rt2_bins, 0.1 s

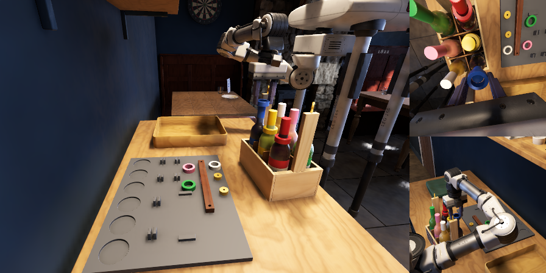R 529 250 262, 1 -1 -100, 100 3 1, 43. Base. Camera 843 896 427, -16 -90 -40, -99 17 2

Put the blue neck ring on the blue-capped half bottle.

0 128 128 122 128 128 128 174 128 128 128
